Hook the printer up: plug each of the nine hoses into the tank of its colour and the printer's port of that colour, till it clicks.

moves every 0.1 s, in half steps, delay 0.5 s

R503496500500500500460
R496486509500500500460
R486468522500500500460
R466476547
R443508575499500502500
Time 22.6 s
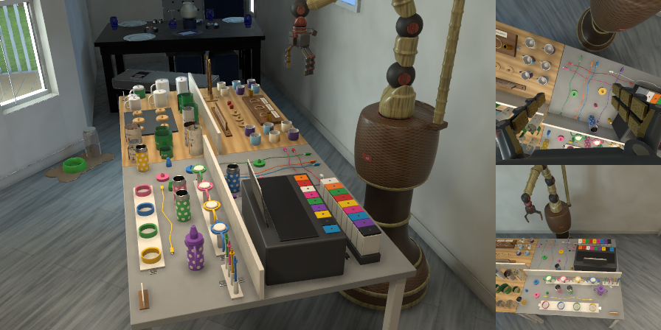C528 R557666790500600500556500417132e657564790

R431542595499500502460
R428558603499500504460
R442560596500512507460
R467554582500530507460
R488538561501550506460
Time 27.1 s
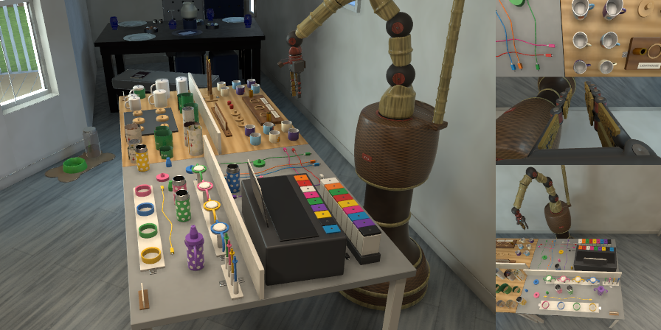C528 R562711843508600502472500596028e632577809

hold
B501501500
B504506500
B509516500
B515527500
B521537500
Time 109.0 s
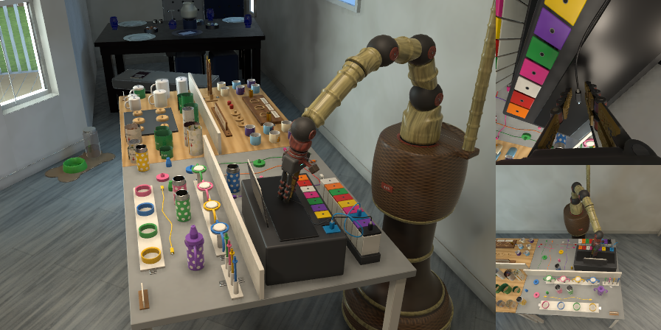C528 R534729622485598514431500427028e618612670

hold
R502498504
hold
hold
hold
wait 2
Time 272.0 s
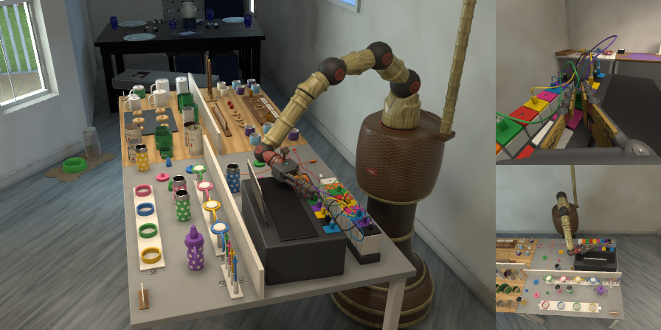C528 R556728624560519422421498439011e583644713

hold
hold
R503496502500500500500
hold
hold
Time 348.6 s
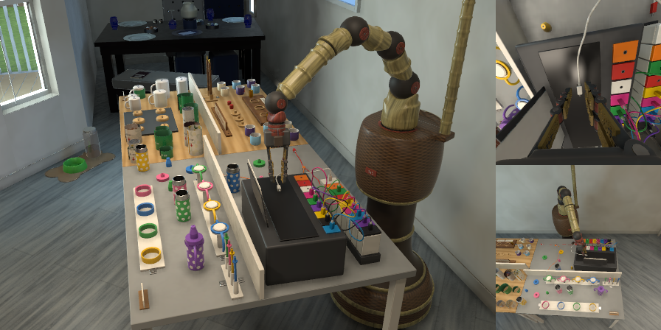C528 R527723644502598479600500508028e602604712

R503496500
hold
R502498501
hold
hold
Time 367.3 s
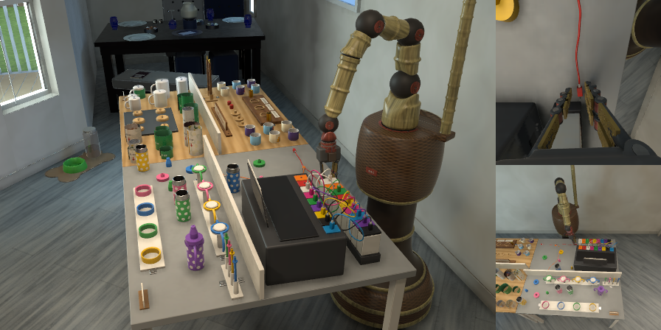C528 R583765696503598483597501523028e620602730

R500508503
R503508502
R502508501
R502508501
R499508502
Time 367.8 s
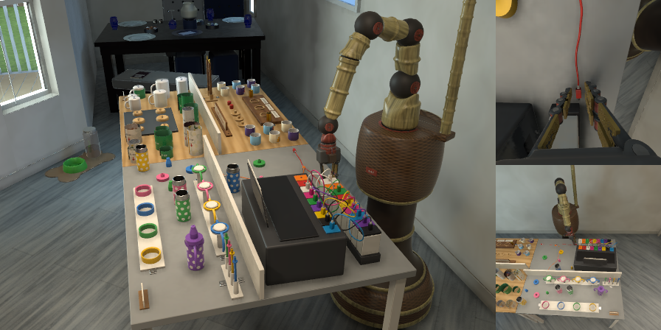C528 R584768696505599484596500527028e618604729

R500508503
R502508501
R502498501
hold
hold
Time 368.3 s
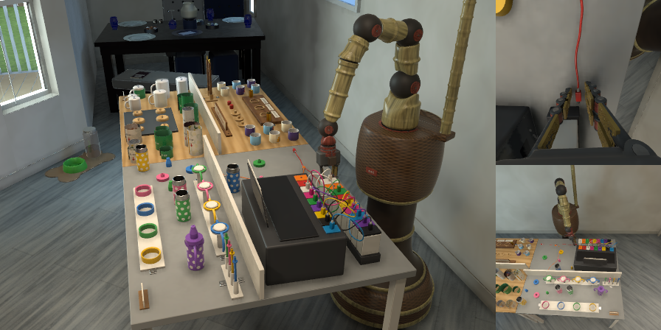C528 R584770696505599484596500527028e617606728

hold
hold
hold
R503498502500500500472
hold
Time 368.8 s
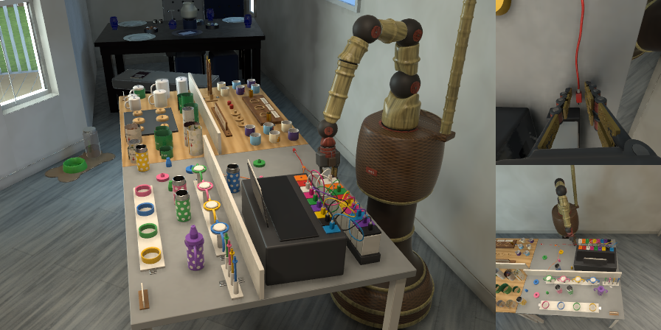C528 R584771696505599484596500527028e617607728

hold
hold
hold
hold
hold
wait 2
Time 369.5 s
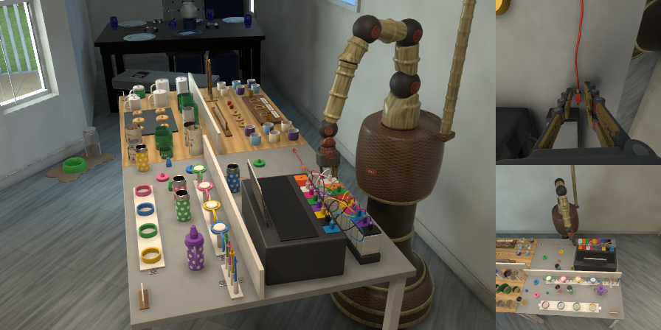C528 R584771696505599484596500527018e617607728

hold
hold
hold
hold
R500498503
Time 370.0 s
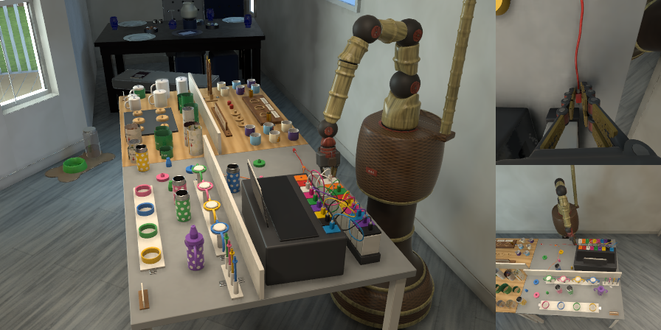C528 R584771696505599484596500527012e617607728

hold
hold
hold
hold
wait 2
R503498502
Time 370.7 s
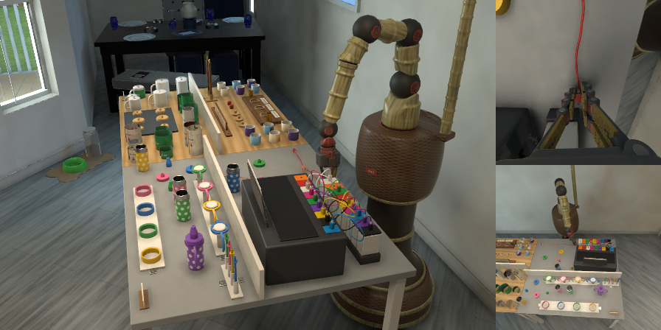C528 R584771697505599484596500527011e617607728

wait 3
R500486503
R500468503
R499438502
R499412502
R502384501
R503362500
R501348496
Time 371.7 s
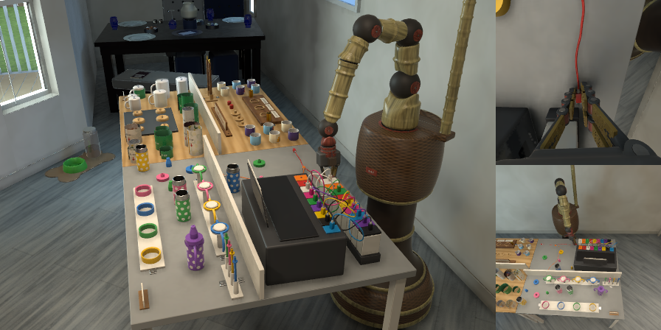C528 R584767697505599484596500527011e618605729

R502352494
R501402496
hold
hold
R497498500
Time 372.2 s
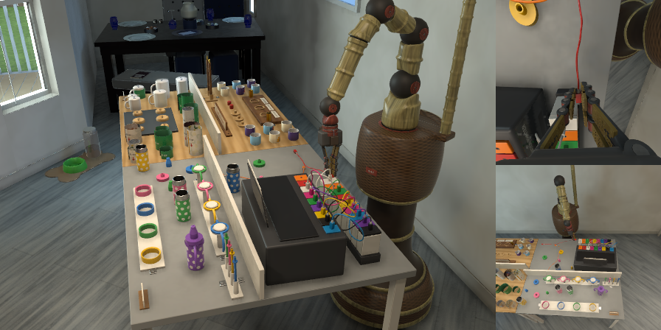C528 R584735696504599484596501527011e634585738

hold
R504494505499500502500
R504474501
R503418492
R502364484
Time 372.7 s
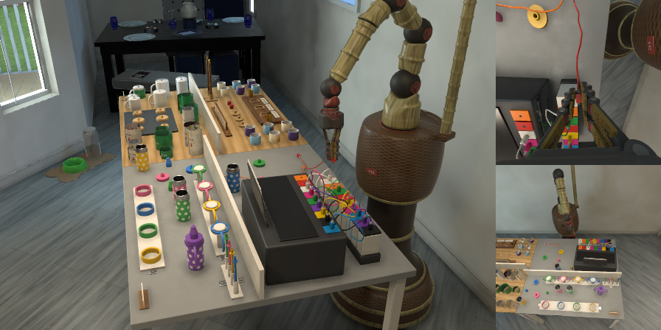C528 R584727695505599484596499527011e640580741

R505342484
R505346489
R500360503
R495380521
R488400543
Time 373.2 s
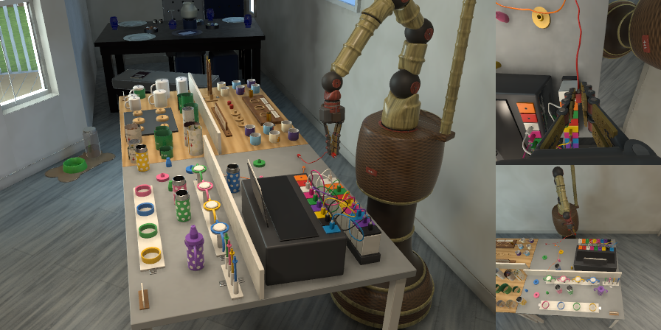C528 R585713694504599483596501527011e650574745

R486418564
R480434585
R477444600
R474450607
R474450607
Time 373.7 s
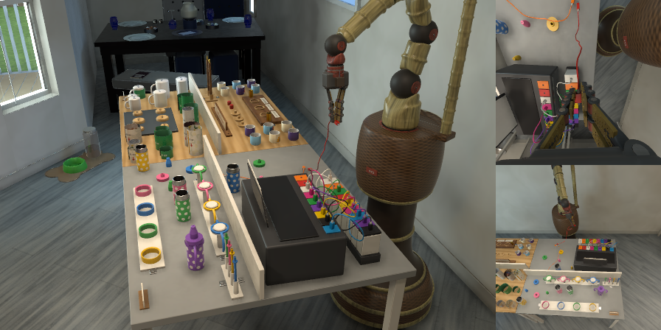C528 R584678698504598483596501527011e665568754

R475448606507498500500
R480442599510494503500
R483432591515488503500
R487422579518482506500
R492412566522478506500
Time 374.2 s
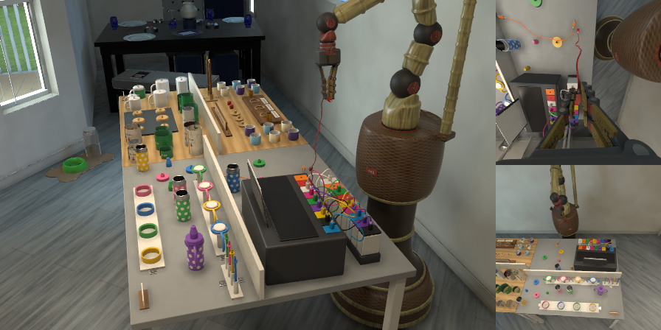C528 R579666720504598482596501527011e672566758

R495406548526474509500
R497404525528472513500
R497404500528470516500
R498406476529468518500
R497412456528466520500
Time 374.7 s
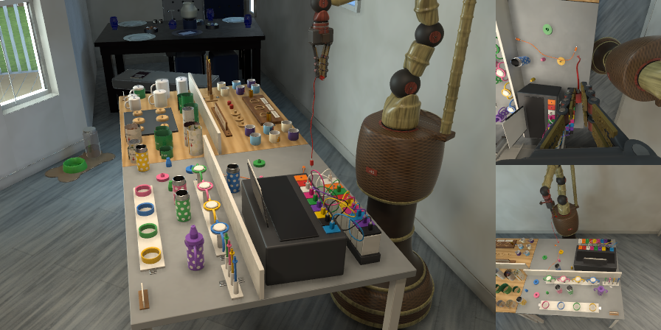C528 R574648741502600495592501539011e676565758

R497424439526468519500
R494434426524468522500
R489450413522468524500
R486464403520468524500
R483480391520468524500
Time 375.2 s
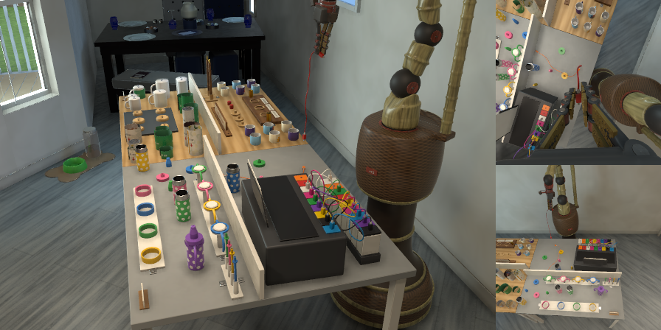C528 R573625740486597518579500562011e682564761

R480492381517466527500
R478506370514466528500
R476512366513466529500
R474518362512466528500
R473518364510466530500
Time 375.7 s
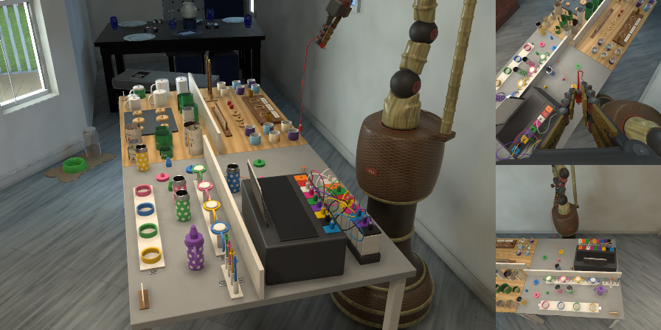C528 R571613716460587530559500581011e678563763

R472520366509466531500
R470520367506466532500
R469520369504466532500
R468518370504466532500
R467520375503464534500
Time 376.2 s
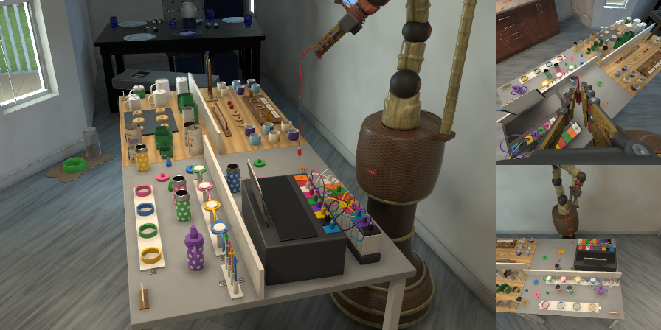C528 R565616681432569524533499594011e668564753

R469520383501464533500
R470518394498466530500
R472514406496470529500
R473514418496474526500
R475514430496478522500
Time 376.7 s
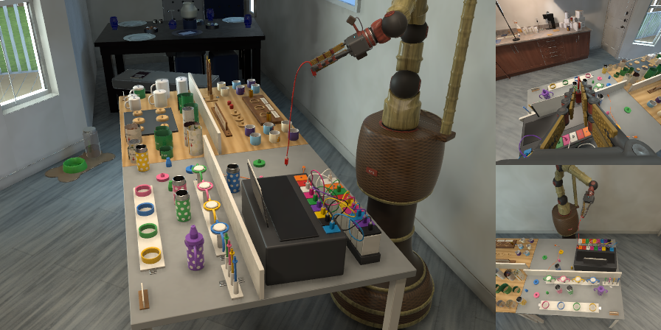C528 R557621646411545505505500600011e661568737

R479512440497482515500
R481508451497488510500
R483504463498494506500
R486502472
R491500481499498502500
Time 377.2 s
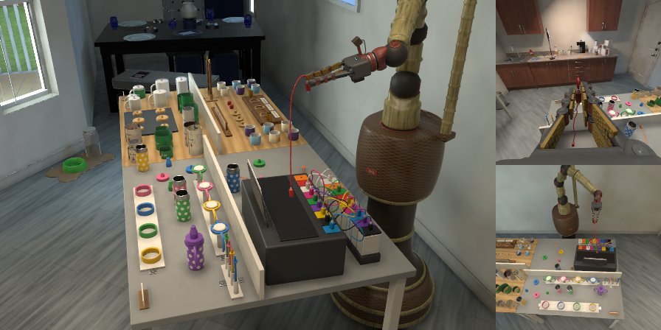C528 R551625619404521480480500598011e657574725

R496500492
hold
hold
hold
R499496504
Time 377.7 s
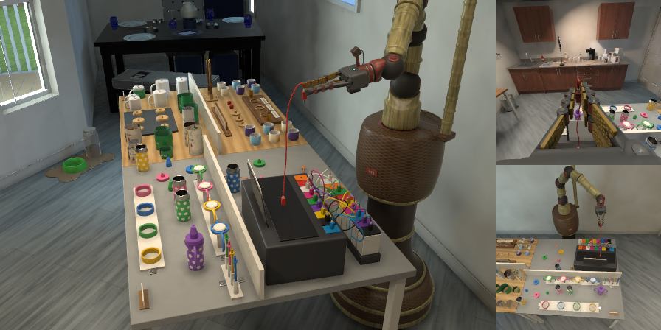C528 R548627610404517476476500597011e653578717

hold
R498494506
hold
hold
hold
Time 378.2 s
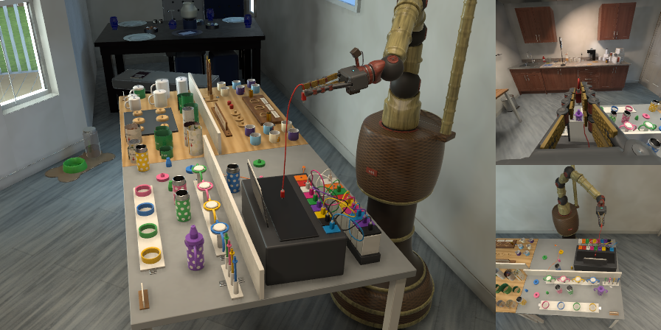C528 R548627609404517476475500597011e653578717

hold
hold
hold
hold
hold
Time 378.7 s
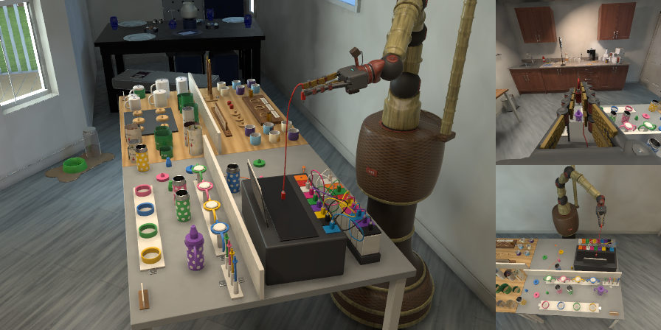C528 R547627610404517476475500597011e653578717

hold
hold
R498514530
R494534560
R490552585
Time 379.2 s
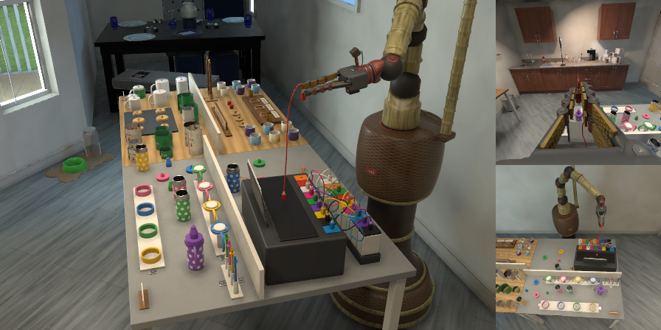C528 R547627610404517476475500597011e653578717

R490560592
R491570590
R494578582501502498500
R501584573
R513588564
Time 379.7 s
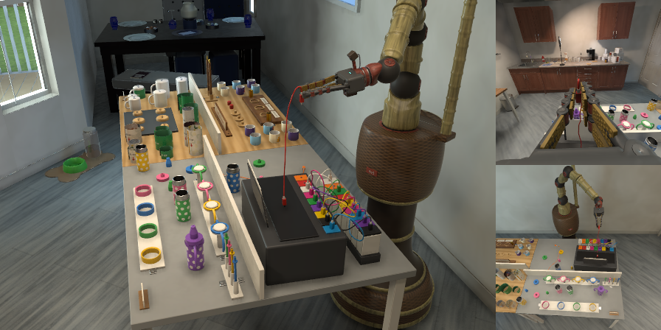C528 R546633619404517475475500597011e654577723

R543578546
R572566530
R595548509
R603542498
R601544494
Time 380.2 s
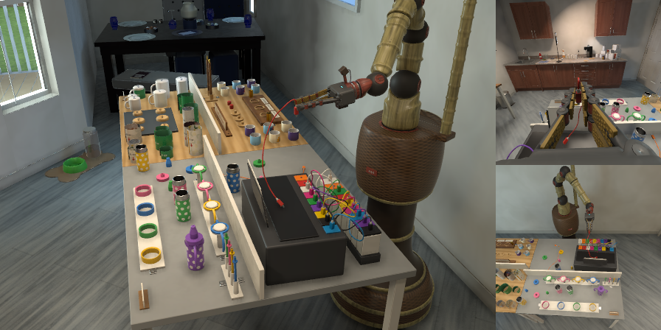C528 R546654639405517476475500597011e654579729

R593558498
R584570504
R576580508
R566588511
R558596512
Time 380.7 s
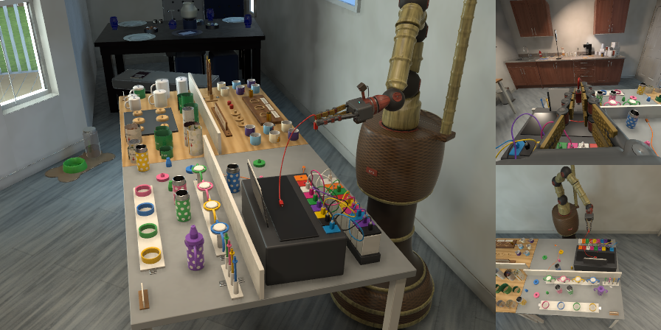C528 R568669641404517476476500597011e660582727

R545600510
R536604509
R525608506
R518608506
R509604504
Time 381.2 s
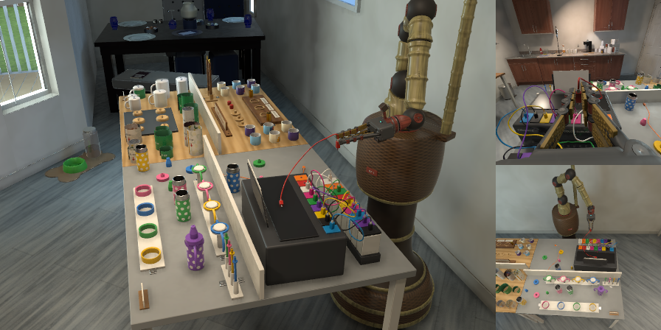C528 R587690643404517476476500597011e663590715

R504596505
R502580504
R502562504
R500532503
hold
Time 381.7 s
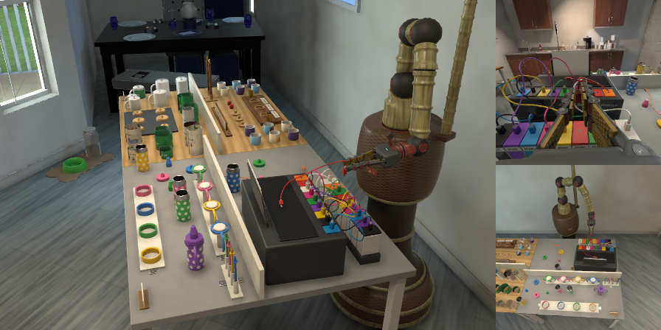C528 R593718644404517477476500597011e663609697

R500496503
hold
hold
Re501506516
hold
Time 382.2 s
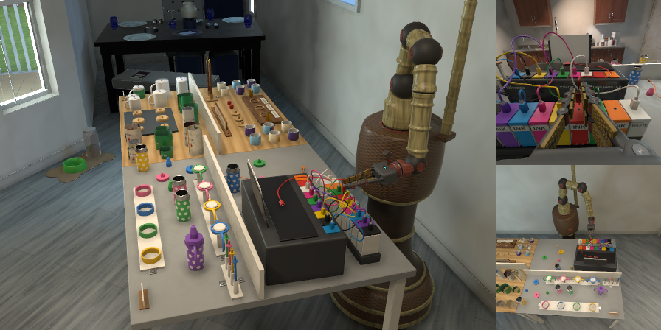C528 R593732644404517476476500597011e662620690

hold
R502498504
R502500504
R502504504
R500506503
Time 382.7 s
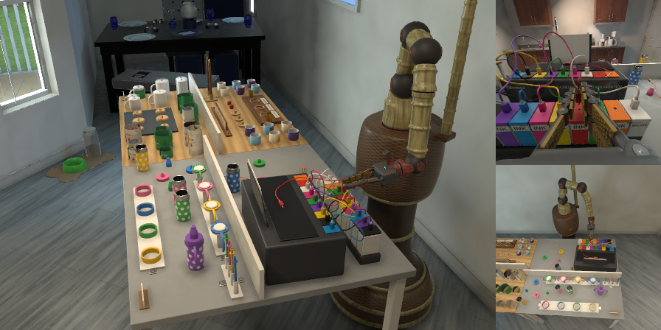C528 R593732644404517476476500597011e663620691

R500508503
R500508503
R500508503
R500506503
R500506503
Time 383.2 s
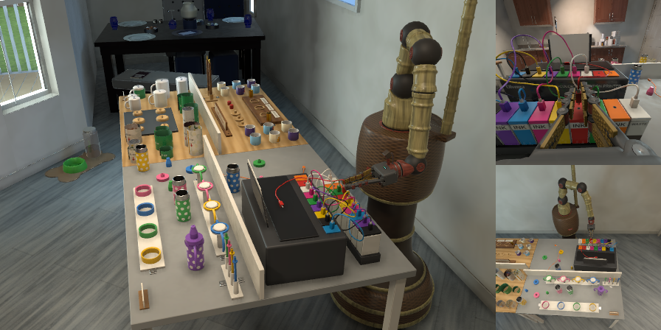C528 R593733644404517476476500597011e663621690

R500506503500500497500
R500508503
R499512504501498496500
R500514503
R500518503
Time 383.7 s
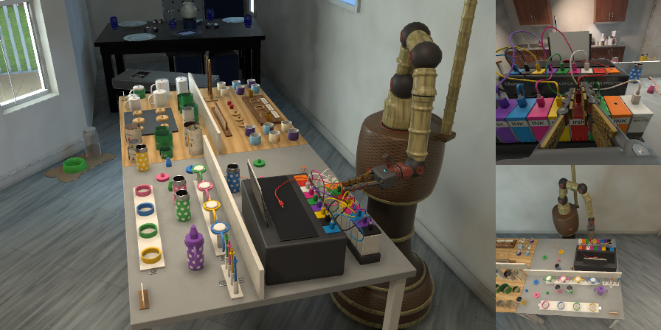C528 R593736644404517476476500597011e662623689

R500520503
R499524504502500494500
R498526503
R498530503
R498534503
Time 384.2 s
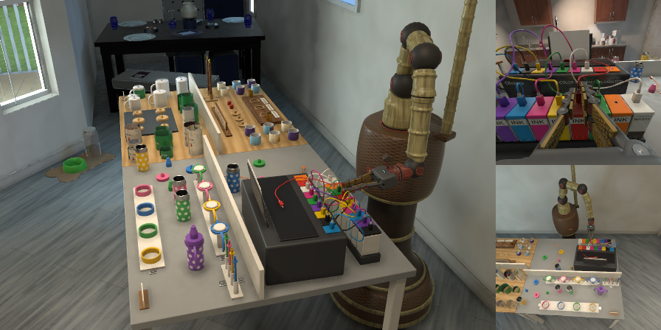C528 R593737644404516476476500597011e662625688

R498530503
R497498500500500500500
hold
hold
hold
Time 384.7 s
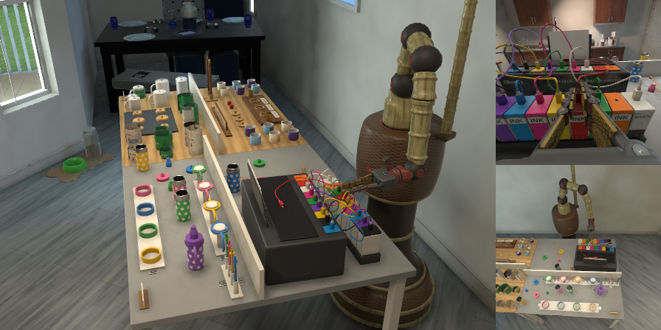C528 R593738644404515476476500597011e662627686

hold
hold
R500496503500500500500
hold
hold
